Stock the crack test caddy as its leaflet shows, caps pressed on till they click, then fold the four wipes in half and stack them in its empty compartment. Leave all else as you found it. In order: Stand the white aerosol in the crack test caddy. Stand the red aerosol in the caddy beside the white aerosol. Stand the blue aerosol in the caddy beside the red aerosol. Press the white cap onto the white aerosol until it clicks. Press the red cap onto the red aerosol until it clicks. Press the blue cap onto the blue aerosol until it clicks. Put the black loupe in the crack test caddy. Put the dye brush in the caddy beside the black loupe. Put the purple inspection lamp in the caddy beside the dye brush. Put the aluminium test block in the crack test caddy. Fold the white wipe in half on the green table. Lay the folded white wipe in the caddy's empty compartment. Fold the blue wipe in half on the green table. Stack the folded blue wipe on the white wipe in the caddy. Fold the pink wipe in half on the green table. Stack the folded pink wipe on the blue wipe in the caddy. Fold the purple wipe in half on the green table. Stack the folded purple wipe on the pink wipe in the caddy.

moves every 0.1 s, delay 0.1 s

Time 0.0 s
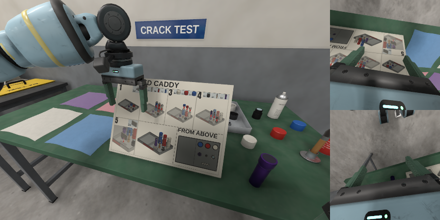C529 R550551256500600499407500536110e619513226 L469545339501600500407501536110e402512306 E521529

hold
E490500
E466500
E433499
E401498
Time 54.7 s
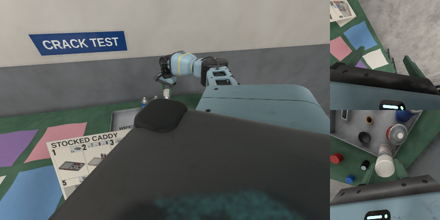C541 R501620429500600500419500559049e545552368 L354547228500600501454501411110e391526169 E437541

R499508500
R500507500
R501506500
R500506500
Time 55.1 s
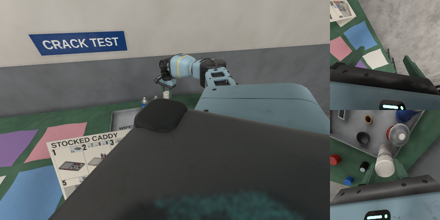C541 R501624429500600500419500559049e544553368 L355547228500600501454501411110e391526169 E437541

R500506500
R500506500
R500507500
R501510500
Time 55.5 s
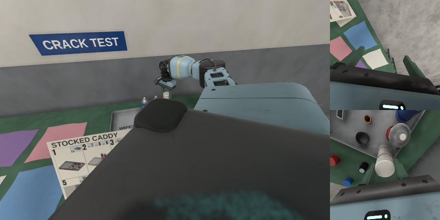C541 R500625430500600501419500559049e544554368 L354547228500600501454501411110e391526169 E437541

R501512500
R501514500
hold
hold
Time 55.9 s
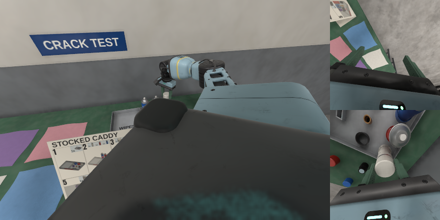C541 R500626430500600501419499559050e544554369 L354548228500600501454501411110e391526170 E437541

hold
hold
R501509501
R501506501
R501503501
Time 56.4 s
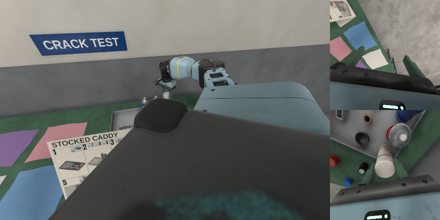C541 R501626430500600500419500559049e544554369 L354547228500600501454501411110e391526169 E437541

R501500500
R501498500
R501495500
hold
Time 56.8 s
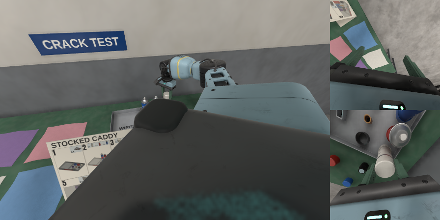C541 R501625429500600500419500559049e545554368 L355547228500600501454501411110e391526168 E437541

hold
hold
hold
R500502500
R500505500
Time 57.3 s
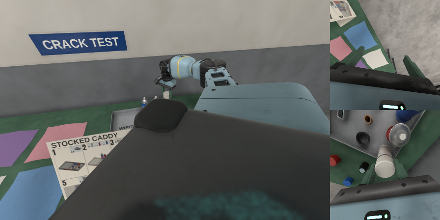C541 R501624429500600500419500559049e545553368 L355547228500600501454501411110e391526168 E437541

R500506500
R500505500
R501505500
hold
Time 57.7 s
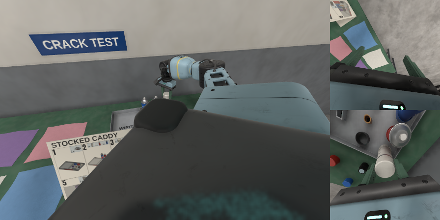C541 R500626429500600500419500559049e544554368 L354547228500600501454501411110e391526169 E437541

hold
hold
R500504501500500500520
R500502501
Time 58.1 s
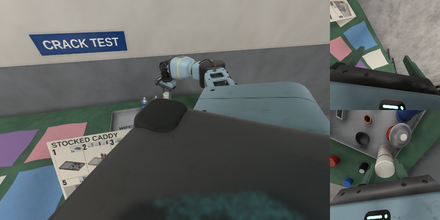C541 R501626430500600500419500559049e544554368 L354547228500600501454501411110e391526169 E437541

hold
hold
R500499499
hold
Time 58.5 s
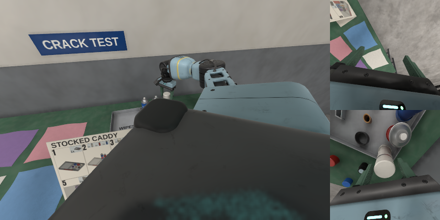C541 R501626429500600500419500559069e544554368 L355547228500600501454501411110e391526169 E437541

hold
hold
R500493500
R501485500
R502474498
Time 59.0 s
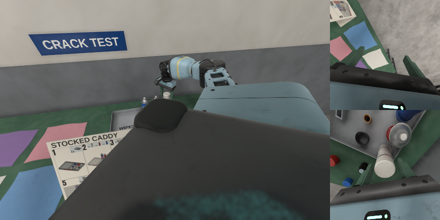C541 R501625429500600500419500559069e544553368 L355547228500600501454501411110e391526168 E437541

R505468495
R518475485
R532489475500500500503
R539499469
